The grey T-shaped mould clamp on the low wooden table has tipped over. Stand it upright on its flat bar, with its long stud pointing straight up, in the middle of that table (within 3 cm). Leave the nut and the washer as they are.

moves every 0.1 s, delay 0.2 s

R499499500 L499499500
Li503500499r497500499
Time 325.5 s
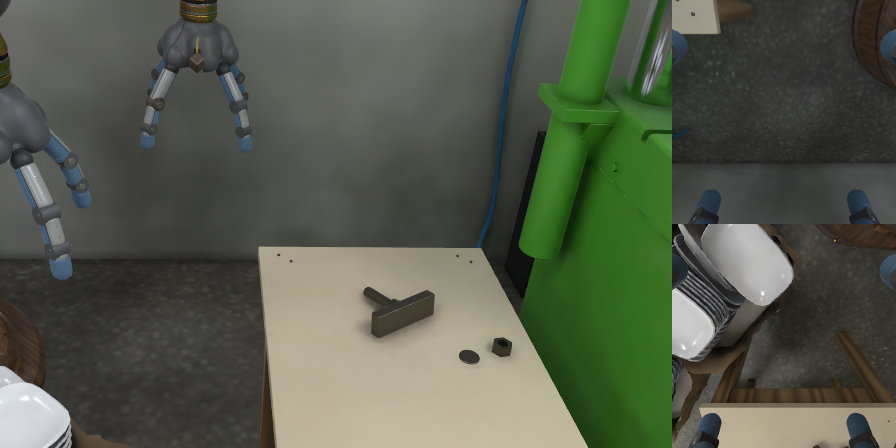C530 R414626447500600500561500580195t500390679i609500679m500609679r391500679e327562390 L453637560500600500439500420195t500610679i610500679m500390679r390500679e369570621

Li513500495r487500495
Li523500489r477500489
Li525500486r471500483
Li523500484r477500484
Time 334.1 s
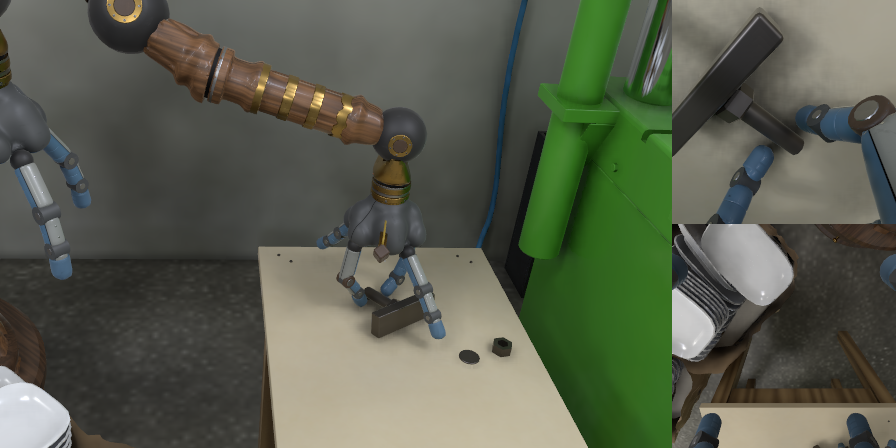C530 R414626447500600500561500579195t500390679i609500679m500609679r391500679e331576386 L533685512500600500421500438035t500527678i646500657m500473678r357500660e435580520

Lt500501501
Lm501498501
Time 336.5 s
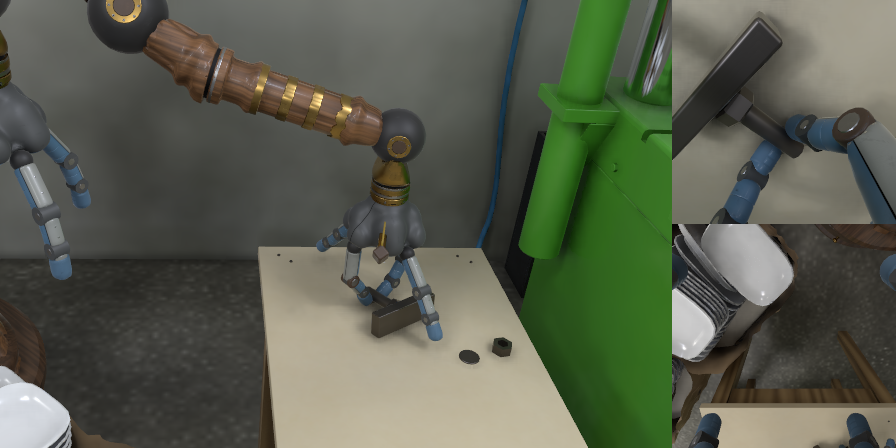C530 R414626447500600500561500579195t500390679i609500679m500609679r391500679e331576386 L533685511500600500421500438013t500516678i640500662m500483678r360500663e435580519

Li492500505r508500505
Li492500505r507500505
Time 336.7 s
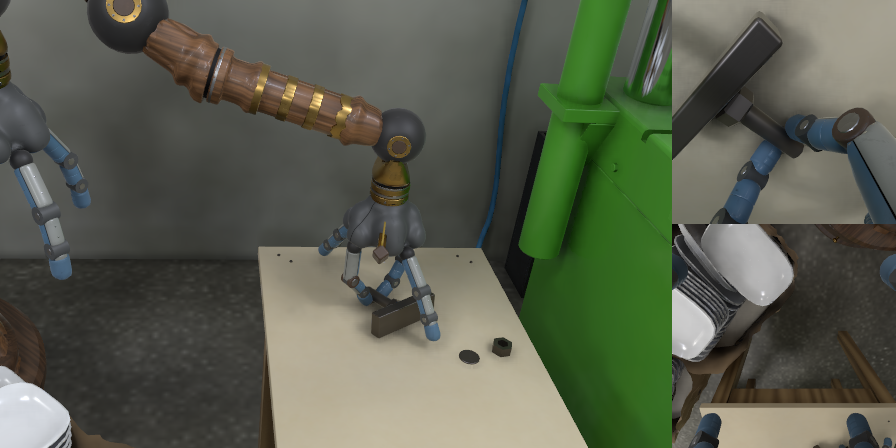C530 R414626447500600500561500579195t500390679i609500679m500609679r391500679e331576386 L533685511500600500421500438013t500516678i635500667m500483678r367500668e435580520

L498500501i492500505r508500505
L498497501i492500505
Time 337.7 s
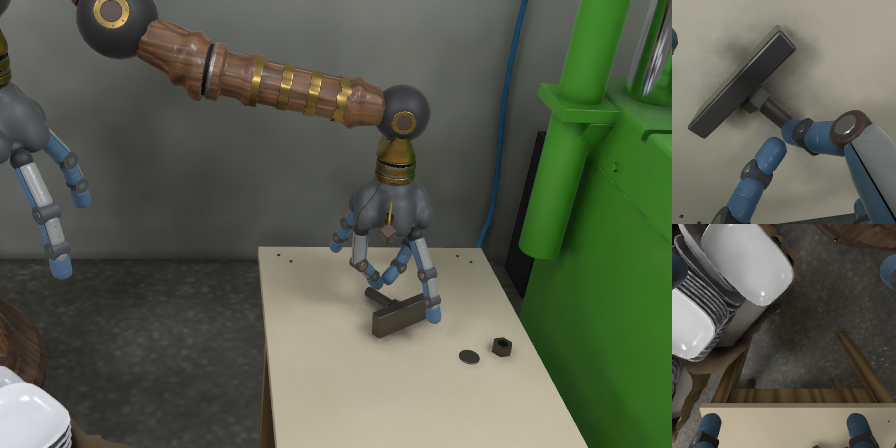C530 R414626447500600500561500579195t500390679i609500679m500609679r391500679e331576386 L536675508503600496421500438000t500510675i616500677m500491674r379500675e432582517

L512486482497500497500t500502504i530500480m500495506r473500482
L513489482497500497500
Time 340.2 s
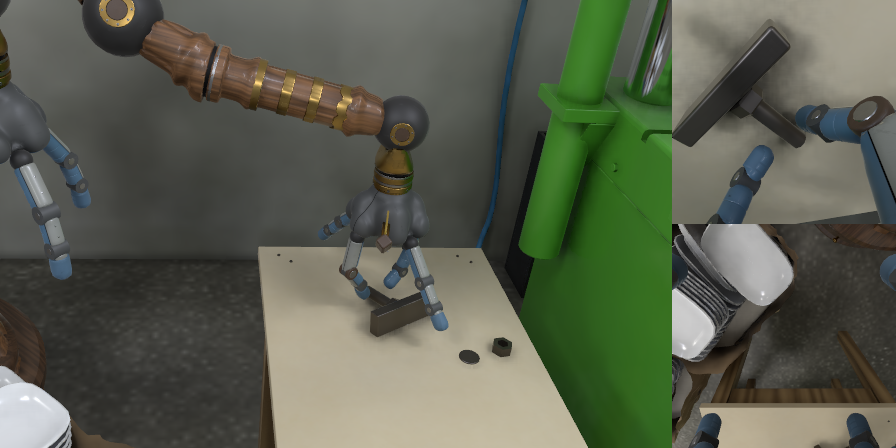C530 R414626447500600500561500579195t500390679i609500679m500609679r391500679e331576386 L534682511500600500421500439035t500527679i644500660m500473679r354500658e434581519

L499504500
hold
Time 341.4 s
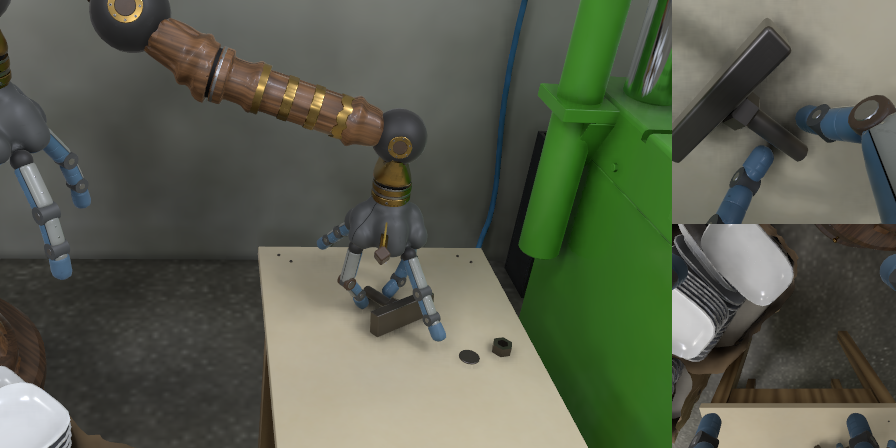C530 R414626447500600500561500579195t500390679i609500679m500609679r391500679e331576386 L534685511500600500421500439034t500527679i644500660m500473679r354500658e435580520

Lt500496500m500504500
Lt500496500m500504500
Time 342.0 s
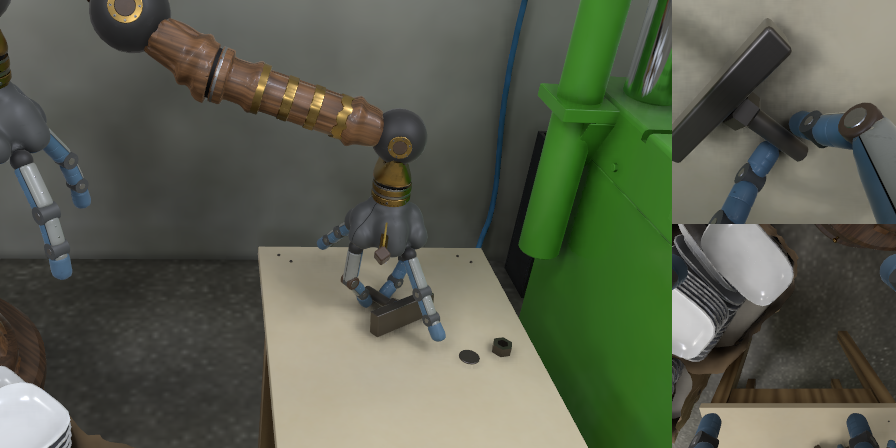C530 R414626447500600500561500579195t500390679i609500679m500609679r391500679e331576386 L534685511500600500421500439019t500519679i643500660m500481679r354500658e435580520

Lt500499499m500502499
Lt500496497i501500499m500506496r503500503
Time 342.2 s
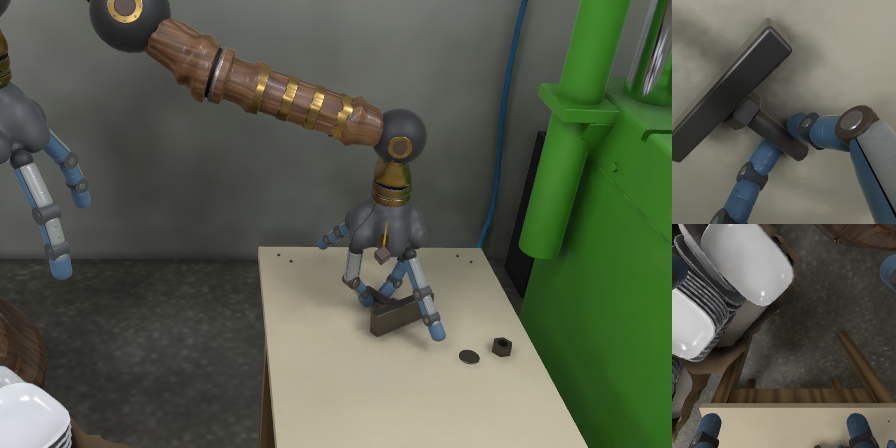C530 R414626447500600500561500579195t500390679i609500679m500609679r391500679e331576386 L534685511500600500421500439015t500517679i643500660m500482679r354500658e435580520

Lt500493495i497500502m500510493r507500506
Li493500506m500511494
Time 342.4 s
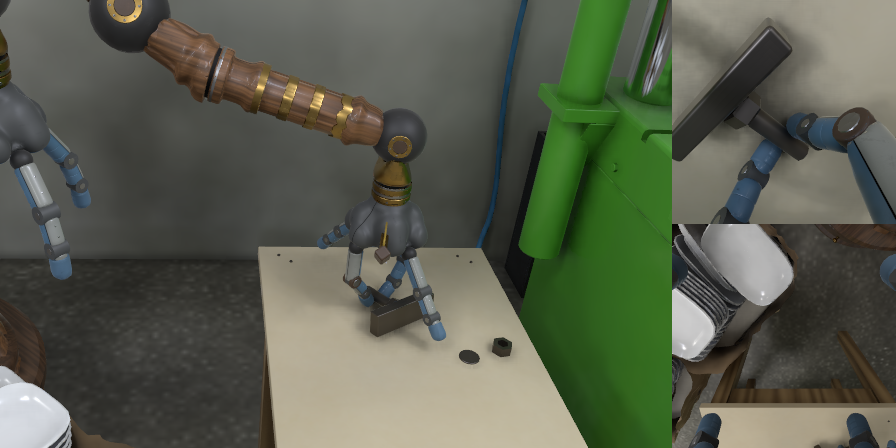C530 R414626447500600500561500579195t500390679i609500679m500609679r391500679e331576386 L534685511500600500421500439015t500517679i643500661m500483679r354500658e435580520

Li492500506r508500506
Li494500504r508500506
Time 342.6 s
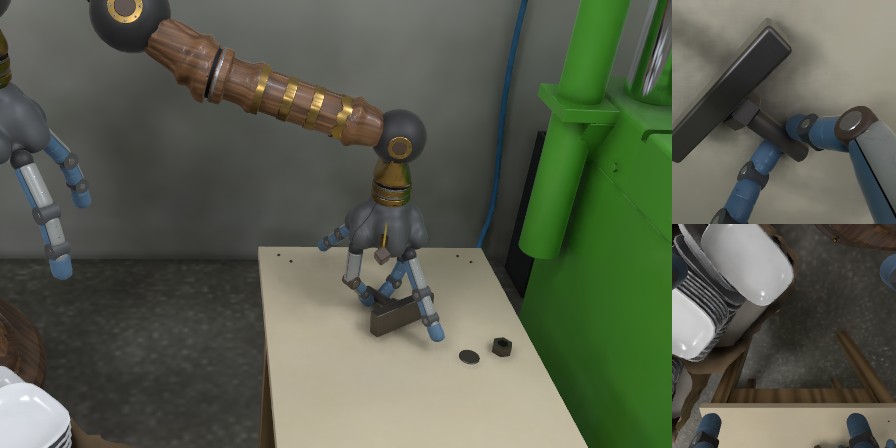C530 R414626447500600500561500579195t500390679i609500679m500609679r391500679e331576386 L534685511500600500421500439013t500516678i637500665m500483678r359500662e435580520

Li495500503r508500506
Li493500504r508500505
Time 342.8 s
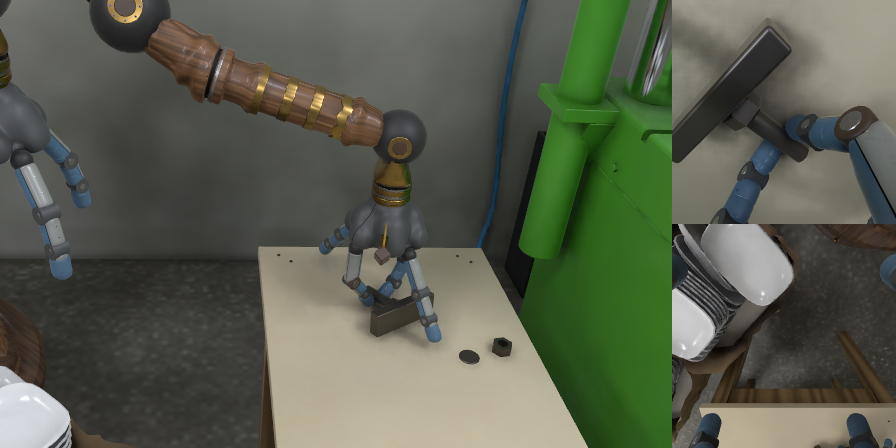C530 R414626447500600500561500579195t500390679i609500679m500609679r391500679e331576386 L534685511500600500421500439013t500516678i633500668m500483678r363500665e435580520

Li492500505r508500505
Li492500505r508500505
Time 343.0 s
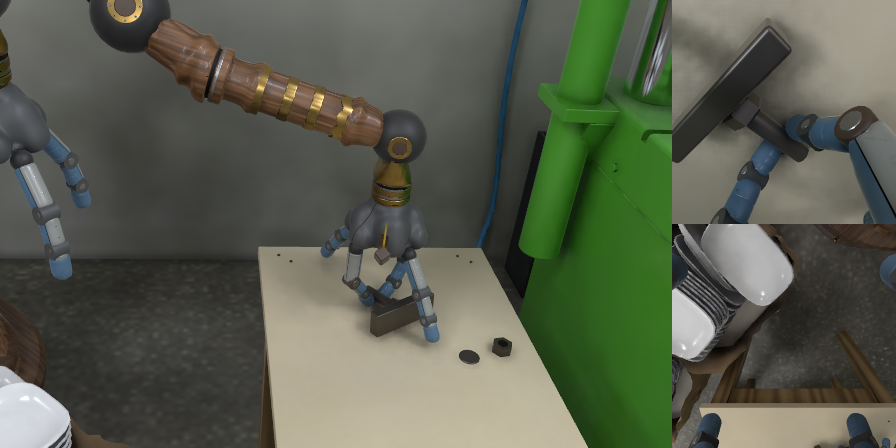C530 R414626447500600500561500579195t500390679i609500679m500609679r391500679e331576386 L534685511500600500421500439013t500516678i631500669m500483678r367500668e435580520

L499496500i493500504r508500505
L499492499i496500502r507500504
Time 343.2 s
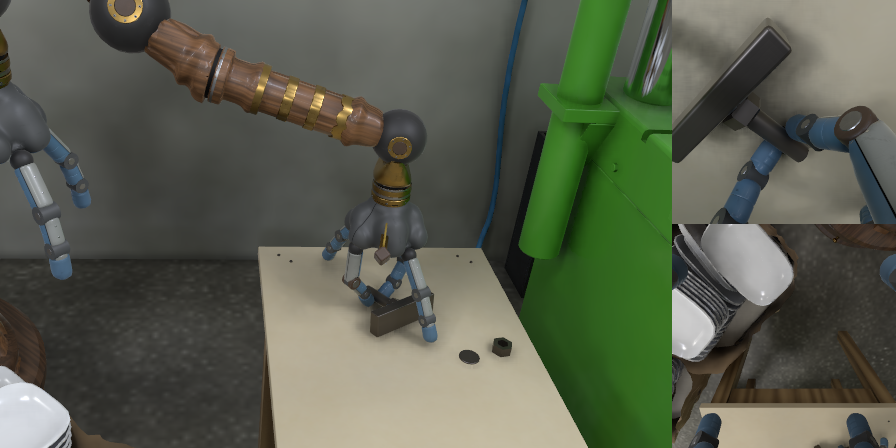C530 R414626447500600500561500579195t500390679i609500679m500609679r391500679e331576386 L534685511500600500421500439013t500516678i625500673m500483678r373500672e435580520

L500487498499500499500e499498493
L501483496i498500501
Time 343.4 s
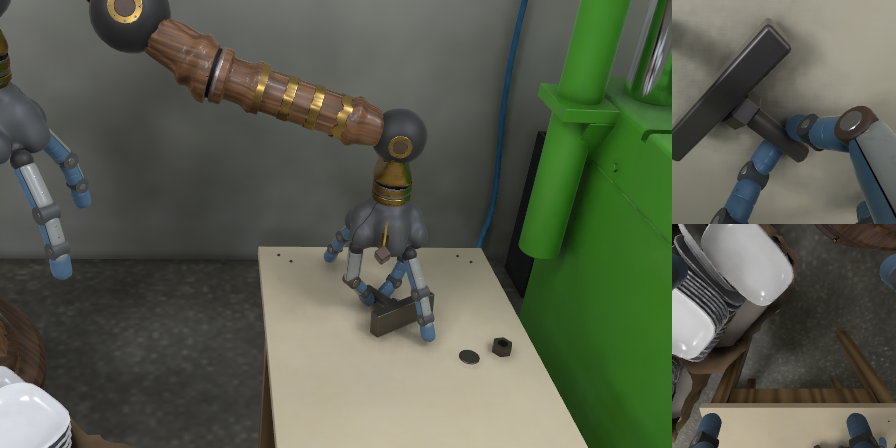C530 R414626447500600500561500579195t500390679i609500679m500609679r391500679e331576386 L534684511500600500421500439013t500516678i621500675m500483678r378500674e435580520

L504479494498500498500i498500501r502500501
L506477491498500498500
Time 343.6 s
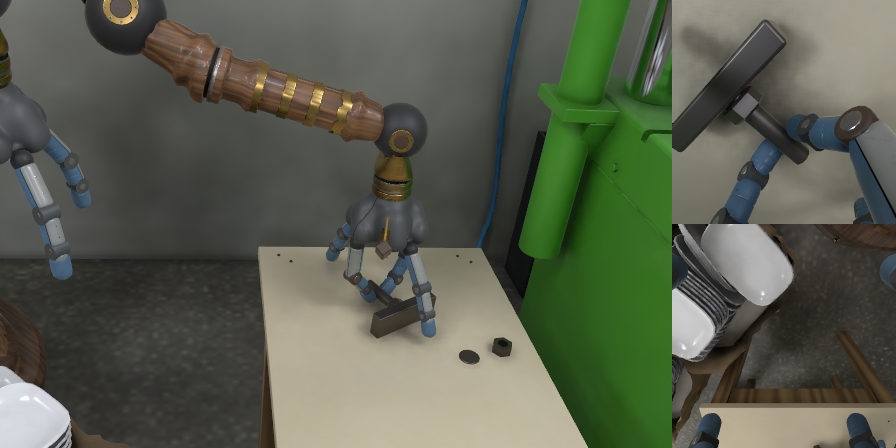C530 R414626447500600500561500579195t500390679i609500679m500609679r391500679e331576386 L534682510501600499421500439013t500516678i621500675m500483678r379500675e434581519

L508479489497500498500
L509481487497500498500
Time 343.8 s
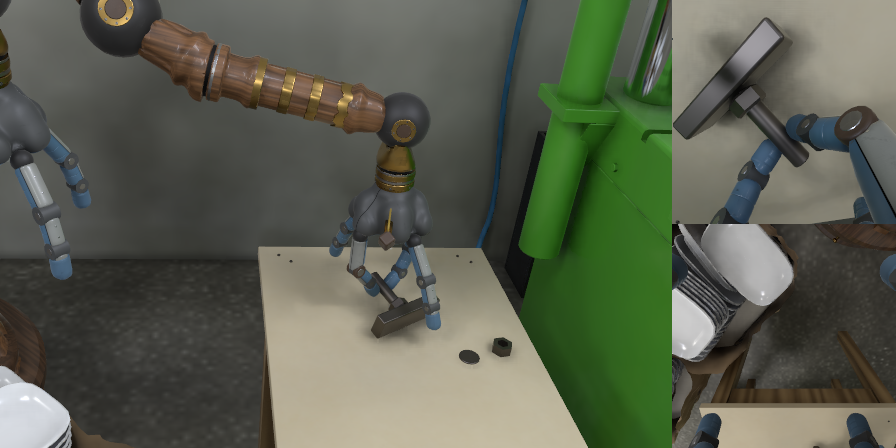C530 R414626447500600500561500579195t500390679i609500679m500609679r391500679e331576386 L536676508503600497421500439013t500516678i619500676m500484678r380500676e433581516

L510484485497500498500
L512486484497500497500
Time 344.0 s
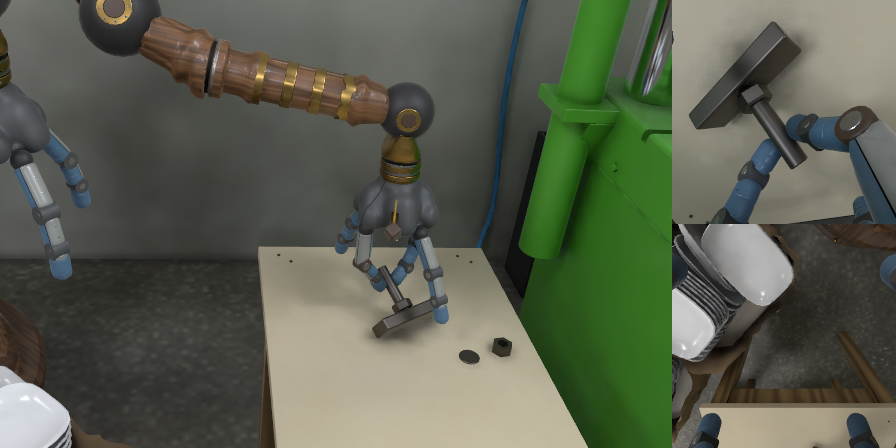C530 R414626447500600500561500579195t500390679i609500679m500609679r391500679e331576386 L538673506504600495421500439013t500516678i619500676m500484678r381500676e433580516

L512490483497500497500
L512494482496500497500t500495498i499500500m500507496r501500500
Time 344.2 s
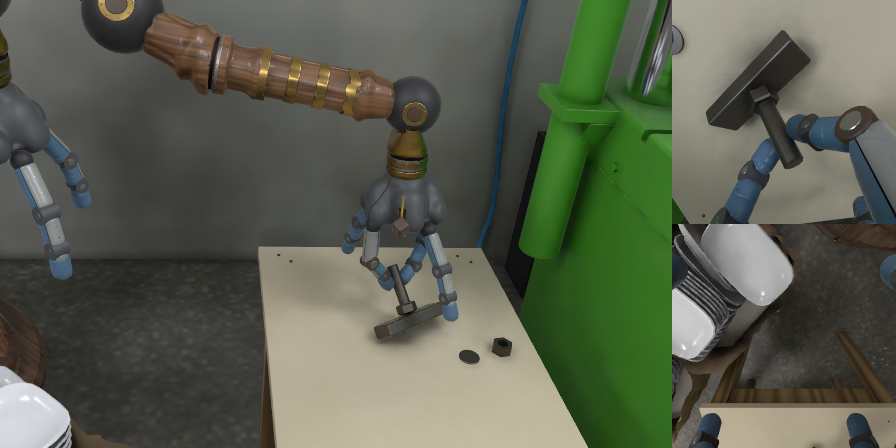C530 R414626447500600500561500579195t500390679i609500679m500609679r391500679e331576386 L541670502505600493421500439012t500516678i619500676m500484678r381500676e434579515

L511497483496500497500t500499499m500502499
L510499486497500497500t500506502i508500496m500492503r492500496
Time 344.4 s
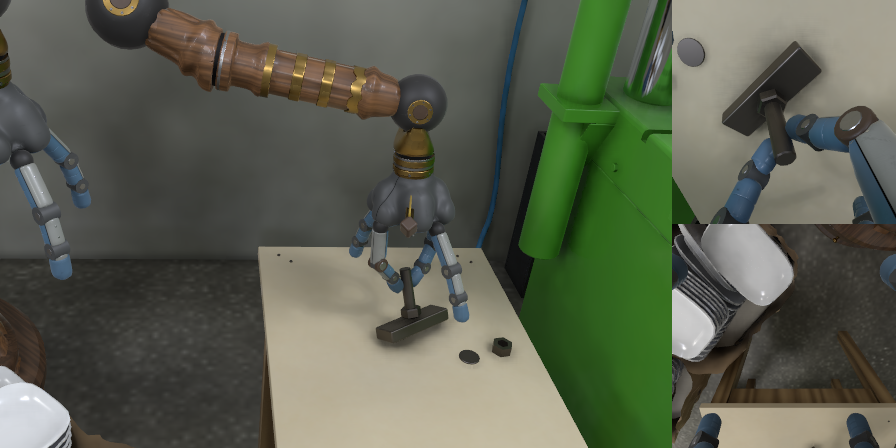C530 R414626447500600500561500579195t500390679i609500679m500609679r391500679e331576386 L544669498508599491421500439010t500515677i619500676m500486677r381500676e436577514

L507499490498500498500t500513503i517500490m500485504r483500490
L504499494498500499500t500511502i517500490m500486503r483500490
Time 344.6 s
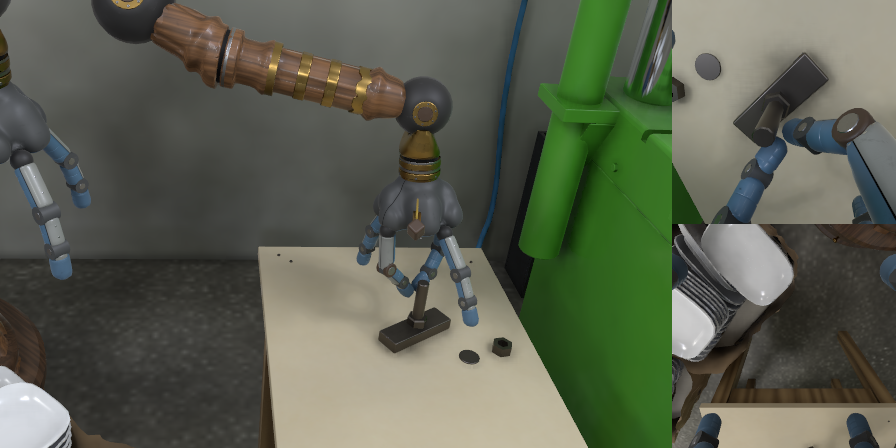C530 R414626447500600500561500579195t500390679i609500679m500609679r391500679e331576386 L547669494510599488421500439007t500515677i619500676m500488676r381500676e439573514

L501500497t500508501i515500490m500490501r485500490
Lt500503501i513500490m500496501r487500490
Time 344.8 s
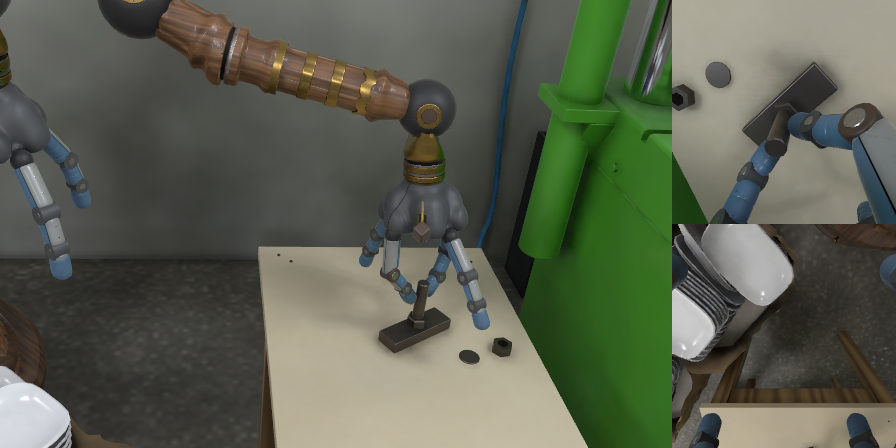C530 R414626447500600500561500579195t500390679i609500679m500609679r391500679e331576386 L548669492510599487421500439025t500523678i632500669m500478678r368500669e440572514

Lt500501500i509500492m500499500r491500492
Li506500495r494500495
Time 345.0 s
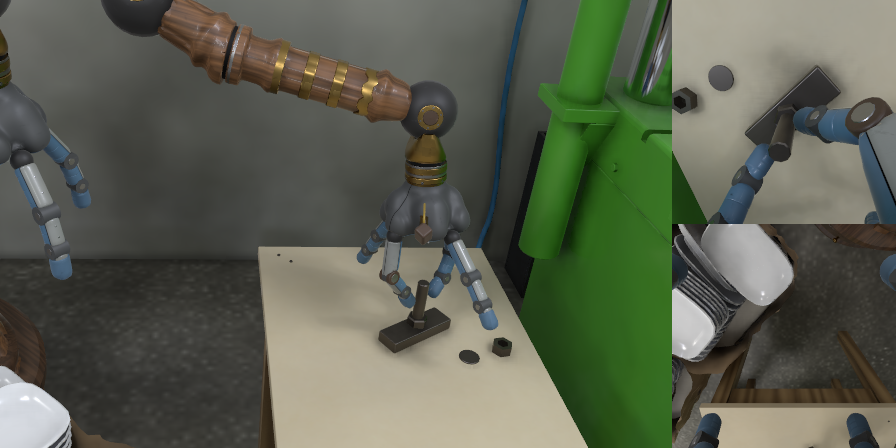C530 R414626447500600500561500579195t500390679i609500679m500609679r391500679e331576386 L548669492510599486421500439032t500526679i638500665m500474679r362500665e441572514

Lt500497500i504500496m500503500r496500496
L499498499t500496499i504500496m500505498r496500496
Lt500489495i500500499m500516492r500500499
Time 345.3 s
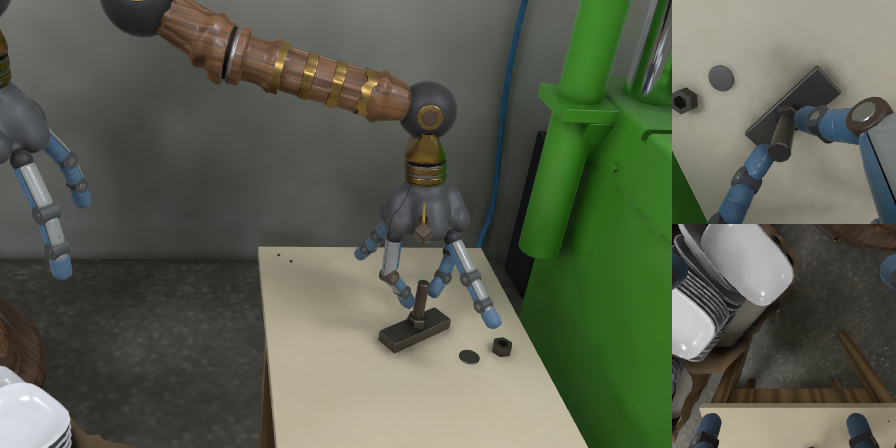C530 R414626447500600500561500579195t500390679i609500679m500609679r391500679e331576386 L548669492510598486421500439032t500526679i642500661m500474679r358500661e441572514

L499498499t500497500i504500496m500504500r497500497
Lt500498501i505500495
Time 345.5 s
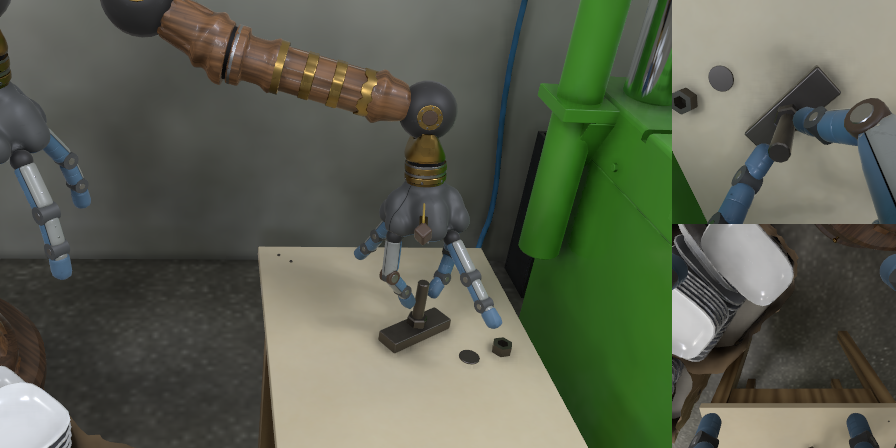C530 R414626447500600500561500579195t500390679i609500679m500609679r391500679e331576386 L548669492510598486421500439028t500524679i642500661m500476679r357500661e441572514

Lt500501500i506500494m501500500
Lt500485491i503500498m500522486r498500498
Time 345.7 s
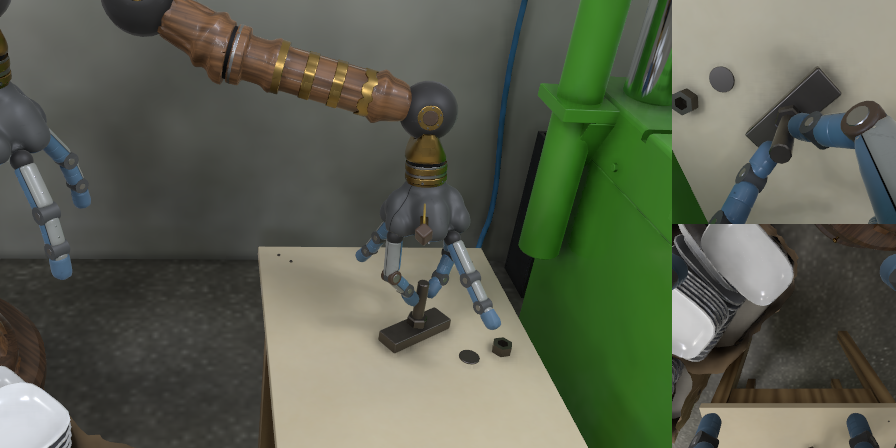C530 R414626447500600500561500579195t500390679i609500679m500609679r391500679e331576386 L549669492510598486421500439016t500518676i639500663m500483675r361500663e441572514

Lt500473482i499500501m500538472r502500502
Lt500503502i506500495m500498502r495500495
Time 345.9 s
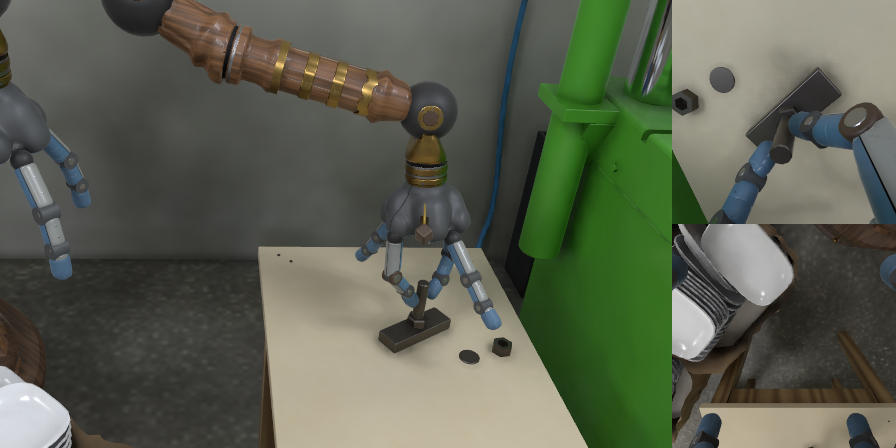C530 R414626447500600500561500579195t500390679i609500679m500609679r391500679e331576386 L549669492511598486421500439014t500517676i640500663m500483676r359500662e441572514

Lt500493496i502500498m500514492r496500496
Lt500481487i498500501m500529479r500500499
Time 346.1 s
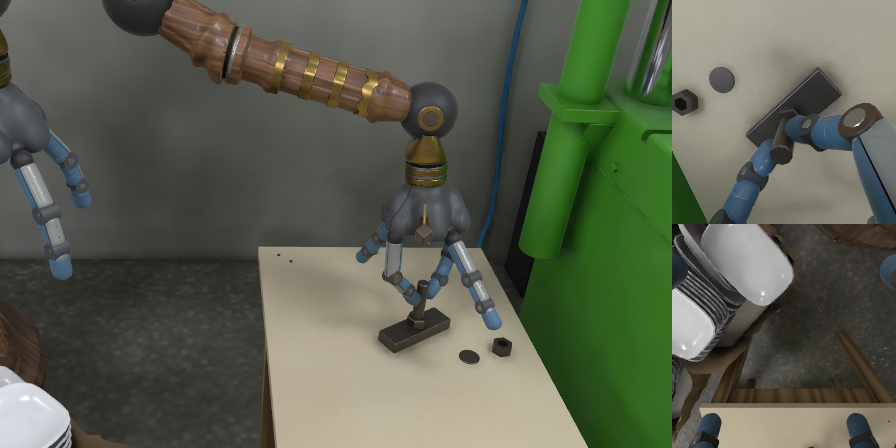C530 R414626447500600500561500579195t500390679i609500679m500609679r391500679e331576386 L549669492510598486421500439012t500516676i641500662m500484676r361500664e441572514

Lt500474481i493500506m500538469r508500506
L499497500i492500506r508500506
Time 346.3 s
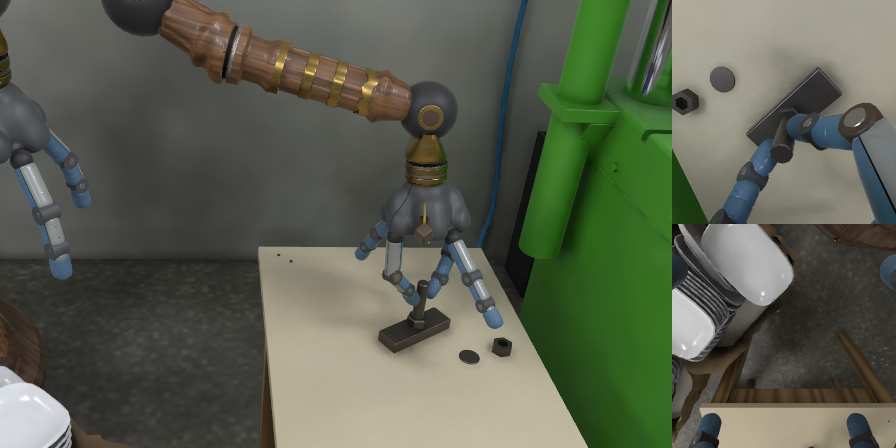C530 R414626447500600500561500579195t500390679i609500679m500609679r391500679e331576386 L549669492511598486421500439013t500517676i642500661m500484676r358500660e441572514

L498492500t500475482i495500504r508500506
L498485497i495500503m500536471r508500505
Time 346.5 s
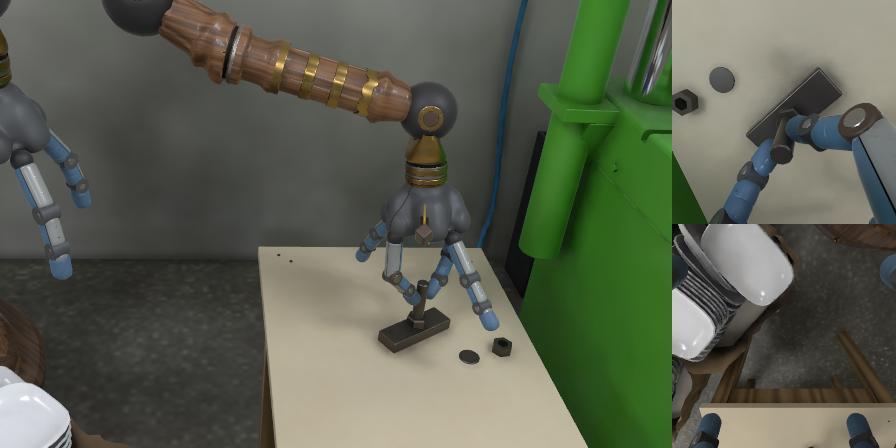C530 R414626447500600500561500579195t500390679i609500679m500609679r391500679e331576386 L549669492510599486421500439011t500516675i635500667m500485675r364500665e441572514

L496480488i495500503r508500505
L493479479i496500503r508500505
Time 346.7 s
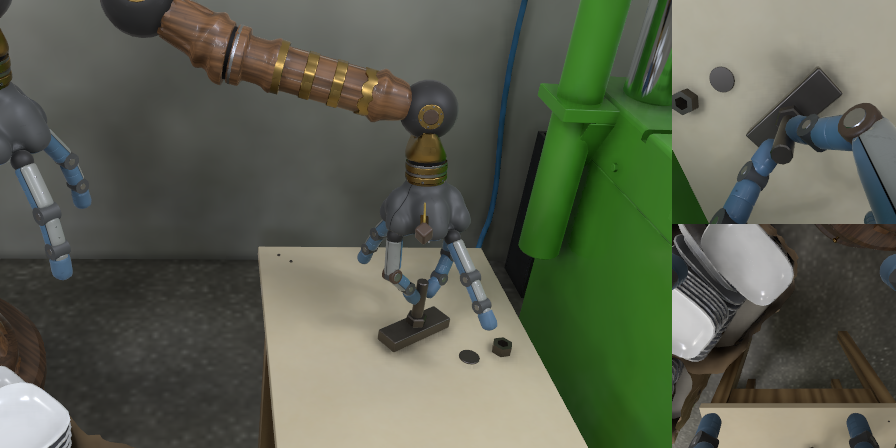C530 R414626447500600500561500579195t500390679i609500679m500609679r391500679e331576386 L548668492510599486421500439011t500516675i633500668m500485675r366500667e440572514

L490492474i494500504r508500505
L491506474i495500503r509500505
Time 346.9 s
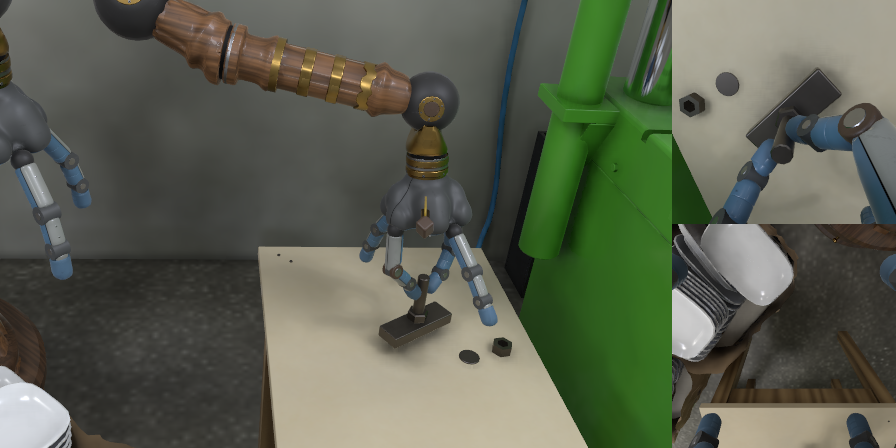C530 R414626447500600500561500579195t500390679i609500679m500609679r391500679e331576386 L547663487511598486421500439011t500516675i629500671m500485675r372500671e438573510

L494513483i499500500r509500504
L497510494i500500499r507500503
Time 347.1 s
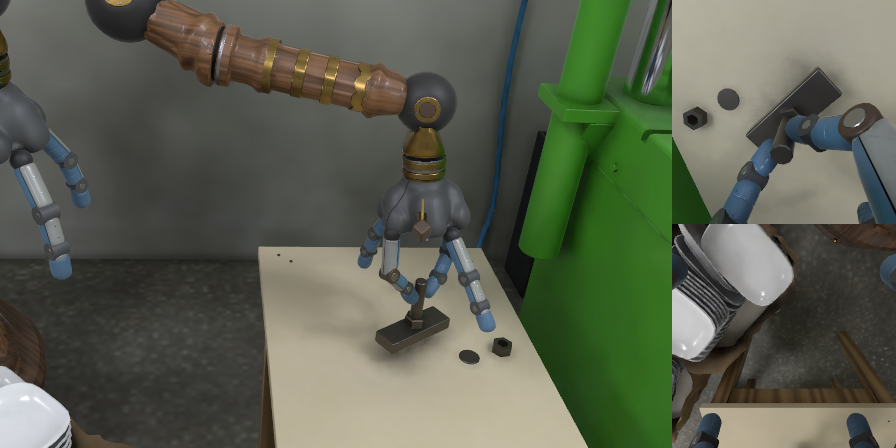C530 R414626447500600500561500579195t500390679i609500679m500609679r391500679e331576386 L546664482511599486421500439011t500516675i627500672m500485675r376500673e437573509

L498506500i498500501
L498502500i495500503r502500501
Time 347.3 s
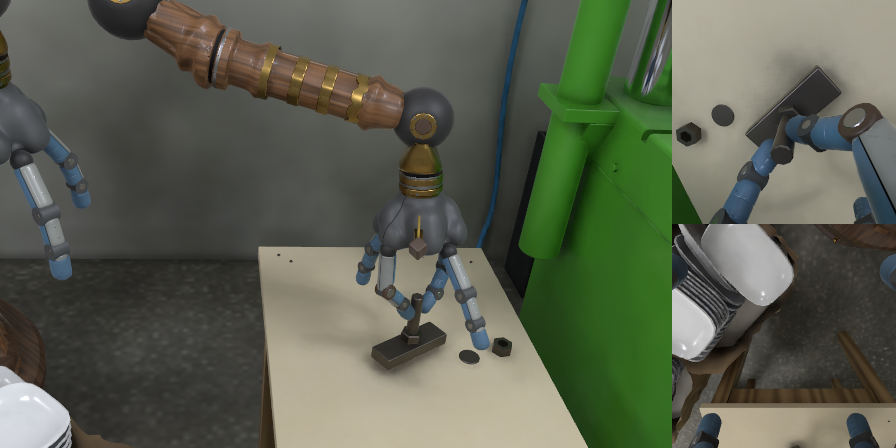C530 R414626447500600500561500580195t500390679i609500679m500609679r391500679e331576386 L545668479510599487421500439011t500516675i626500673m500485675r383500676e438571509

L499500500i494500503
hold
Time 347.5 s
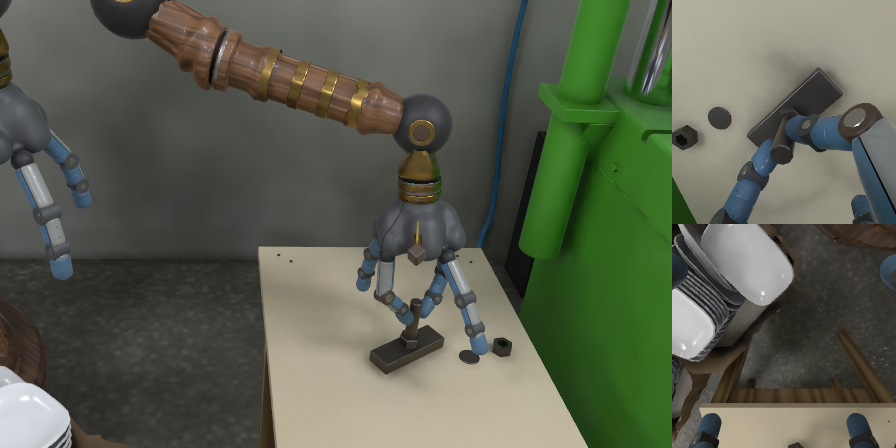C530 R414626447500600500561500580195t500390679i609500679m500609679r391500679e331576386 L545669479510599486421500439011t500516675i624500674m500485675r384500676e439571509

L498500501
Li497500501
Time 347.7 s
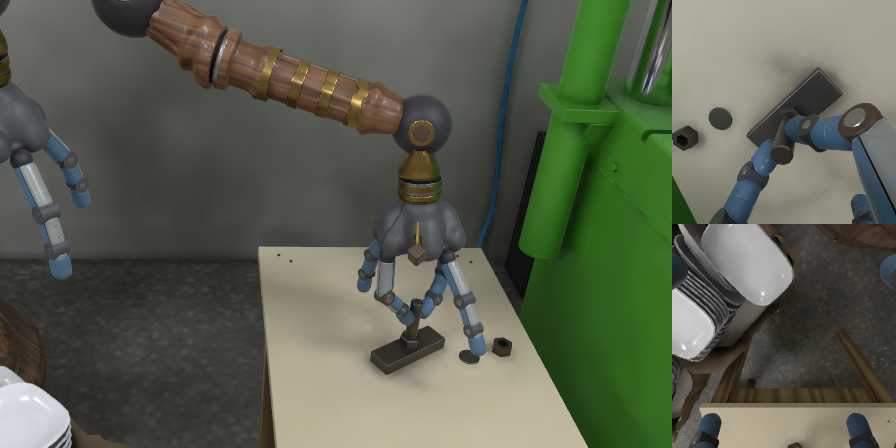C530 R414626447500600500561500579195t500390679i609500679m500609679r391500679e331576386 L545669479511598486421500439011t500516675i620500676m500485675r384500677e439571509

hold
hold
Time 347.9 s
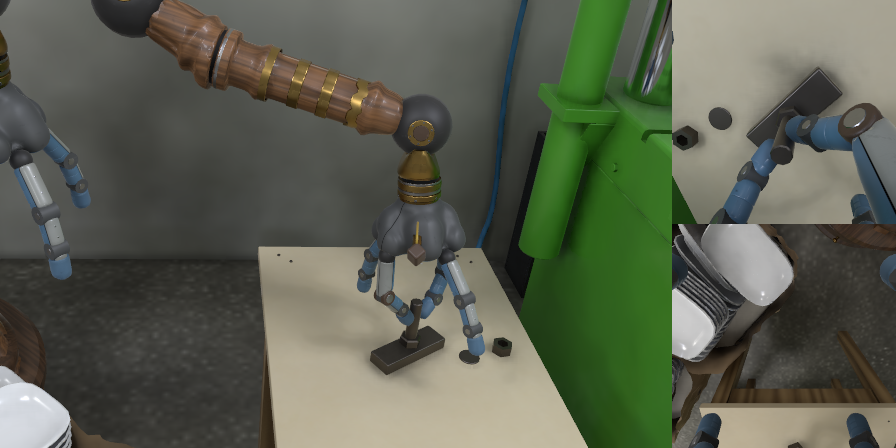C530 R414626447500600500561500579195t500390679i609500679m500609679r391500679e331576386 L545669479511598486421500439011t500516675i619500676m500485675r384500677e439571509

L498501500t500487492m500520487
Lt500500501i502500499m500501500
L498500500t500501500m500499500
Lt500502500m500499500
L498500501t500502499m500499499
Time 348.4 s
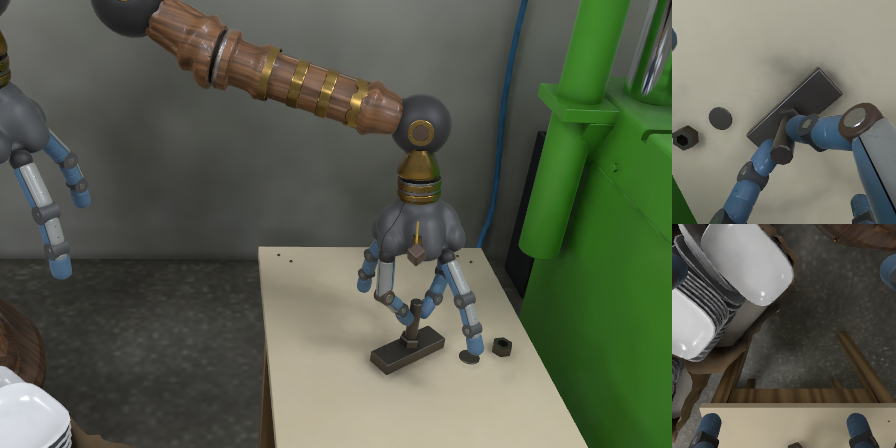C530 R414626447500600500561500580195t500390679i609500679m500609679r391500679e331576386 L545669479511598486421500439013t500517676i617500676m500484676r384500677e439571509

L499497501t500503499m500498499
L498491501t500511501i511500494m500488501r487500494
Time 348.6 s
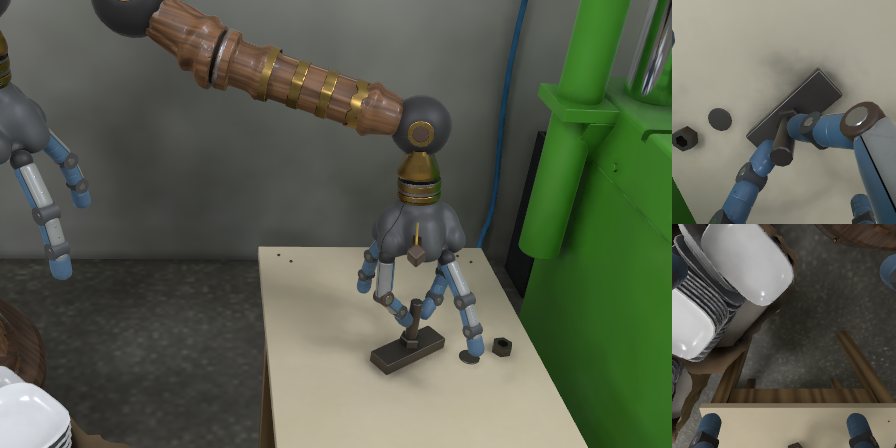C530 R414626447500600500561500579195t500390679i609500679m500609679r391500679e331576386 L545670479511598486421500439016t500518676i618500676m500483676r384500677e439571509

L498485500t500517502i519500489m500481502r483500491
L498477500t500514503i520500488m500483503r483500490
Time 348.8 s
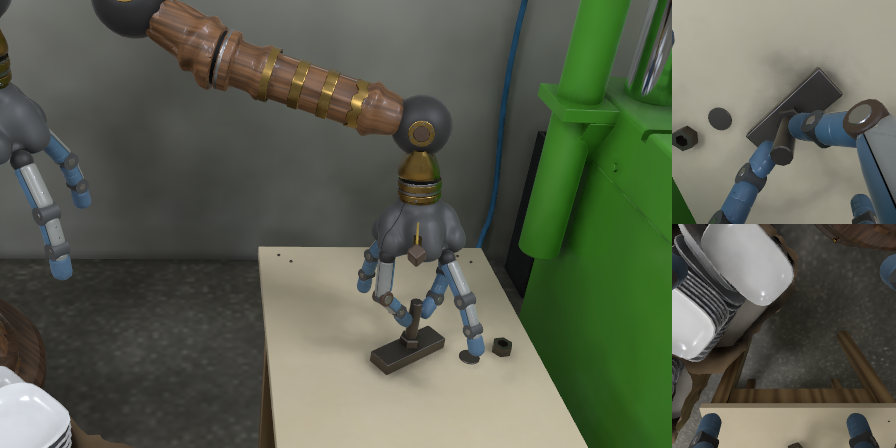C530 R414626447500600500561500579195t500390679i609500679m500609679r391500679e331576386 L545668479511598486421500439022t500522675i620500675m500480675r382500676e438571509

L498468500t500508502i516500489r484500489
L495462502t500503501i510500492r486500490
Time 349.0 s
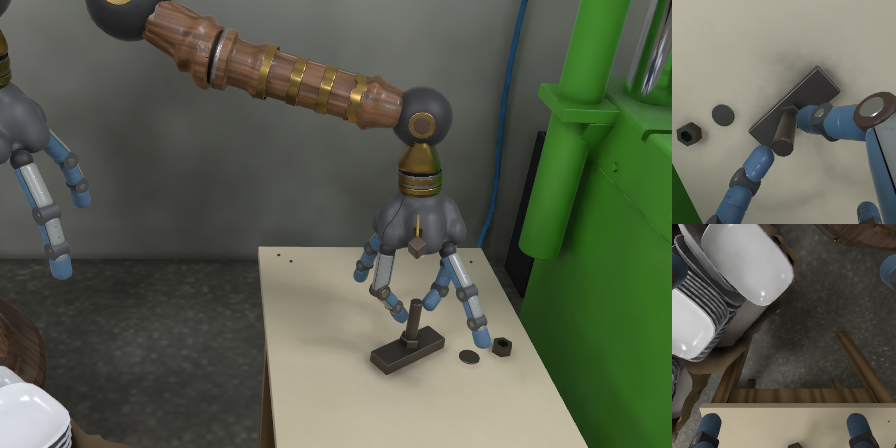C530 R414626447500600500561500579195t500390679i609500679m500609679r391500679e331576386 L545666479511598486421500439041t500531677i631500669m500470677r372500671e437572508

L490460503i506500495r489500492e488503488
L484464506r494500495
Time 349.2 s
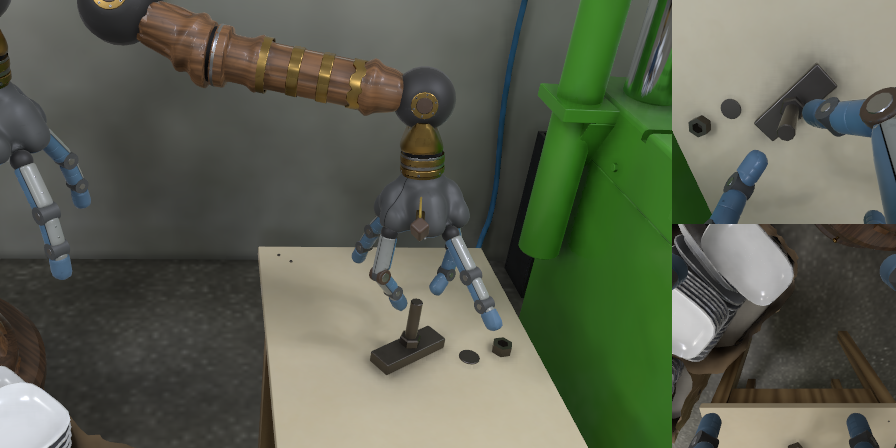C530 R414626447500600500561500579195t500390679i609500679m500609679r391500679e331576386 L544656479511598486421500439052t500536678i642500661m500464678r361500663e433574506

L480471508i503500497
L482482508r499500499
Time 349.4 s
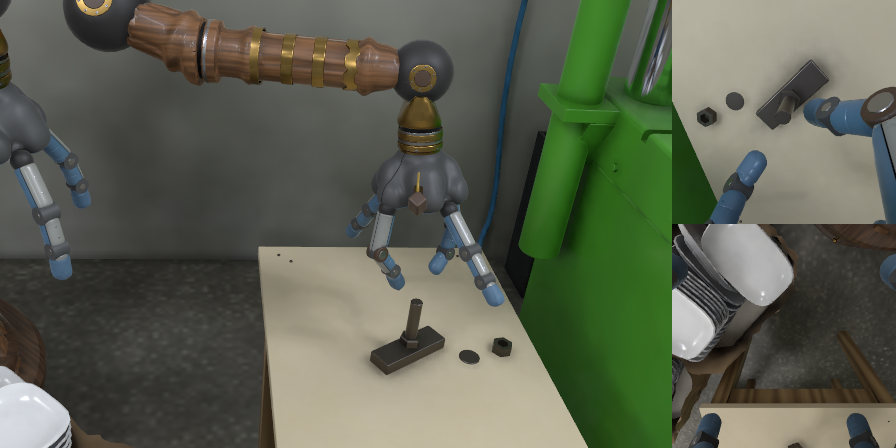C530 R414626447500600500561500580195t500390679i609500679m500609679r391500679e331576386 L541648481511598486421500439053t500537678i644500659m500464678r355500659e429576503

L487490505r497500498
L493496503
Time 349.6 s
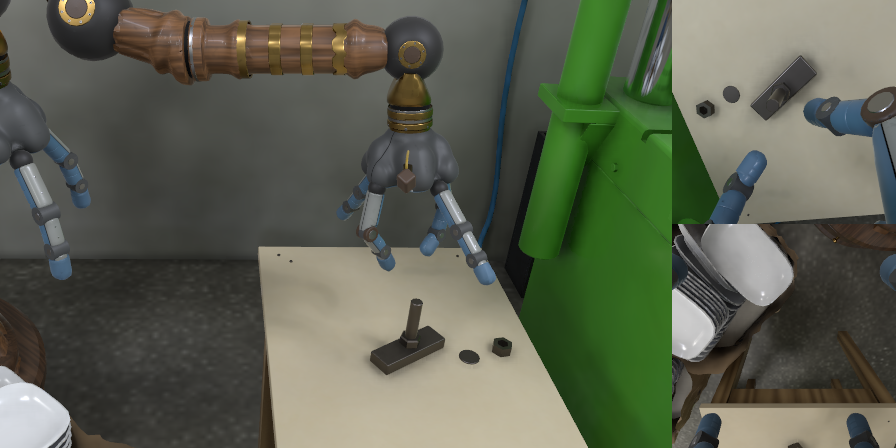C530 R414626447500600500561500580195t500390679i609500679m500609679r391500679e331576386 L538644482512598486421500439053t500537678i645500659m500464678r356500660e427578502

Lr498500498
L499499500
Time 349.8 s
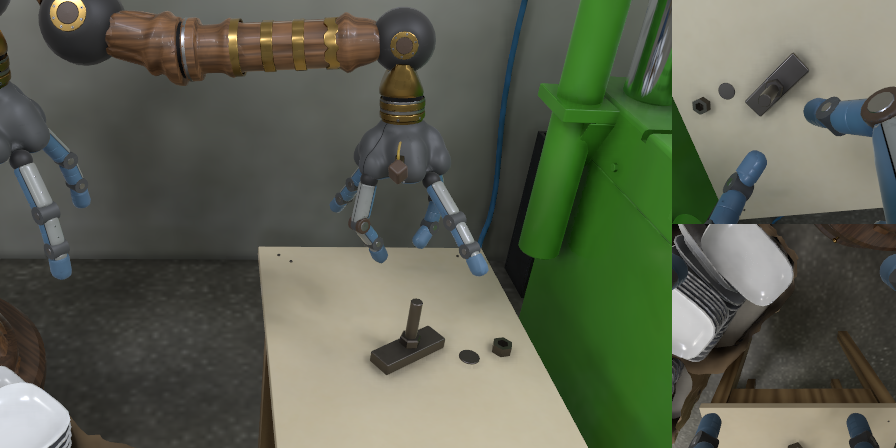C530 R414626447500600500561500579195t500390679i609500679m500609679r391500679e331576386 L536642483511598486421500439053t500537678i646500658m500464678r355500659e424580502

hold
hold
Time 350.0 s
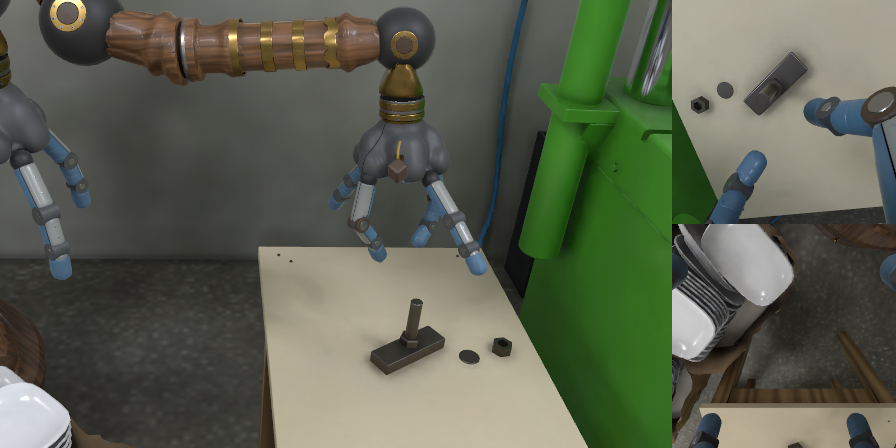C530 R414626447500600500561500579195t500390679i609500679m500609679r391500679e331576386 L536643483511598486421500439053t500537678i646500657m500464678r354500657e424580502

hold
L499499501
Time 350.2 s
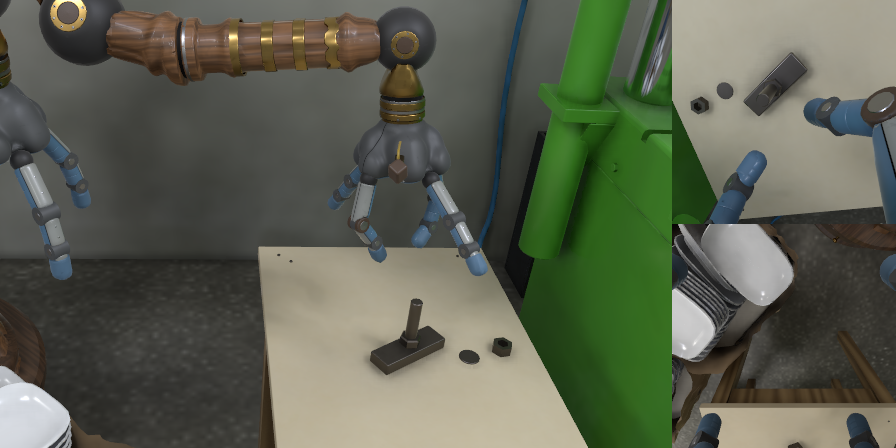C530 R414626447500600500561500579195t500390679i609500679m500609679r391500679e331576386 L536642483511598486421500439053t500537678i646500657m500464678r354500657e424580502

hold
hold
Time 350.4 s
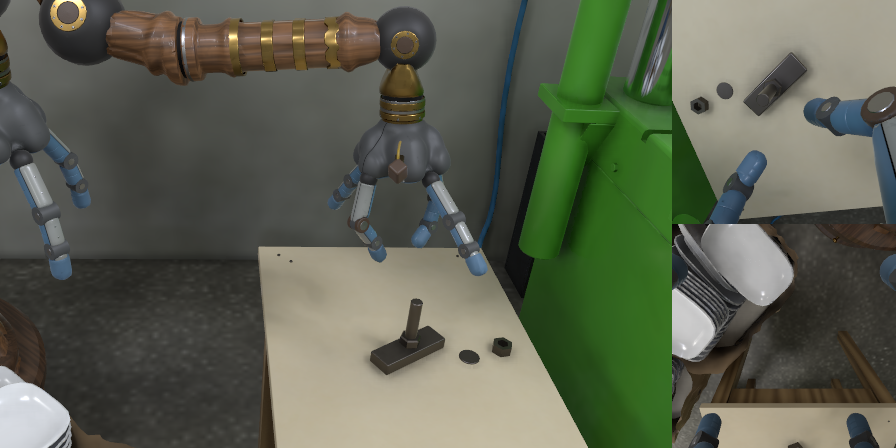C530 R414626447500600500561500579195t500390679i609500679m500609679r391500679e331576386 L536642483511598486421500439053t500537678i646500657m500464678r354500657e424579502

hold
hold
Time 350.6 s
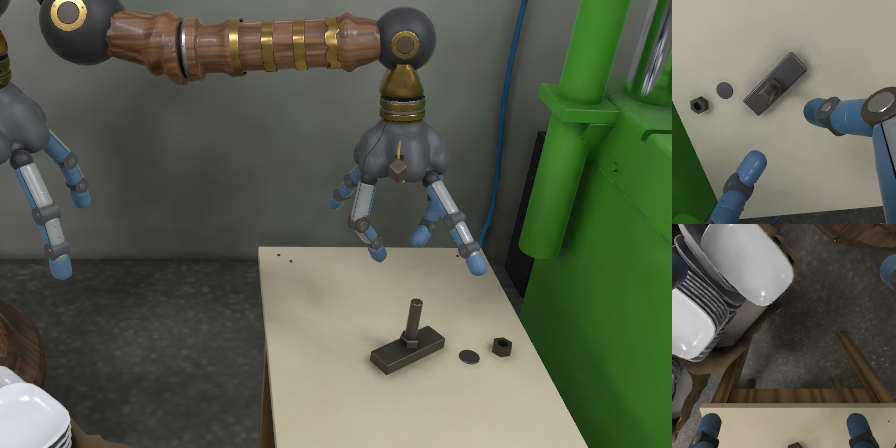C530 R414626447500600500561500579195t500390679i609500679m500609679r391500679e331576386 L536643483510598486421500439053t500537678i646500657m500464678r354500657e424579502

hold
hold
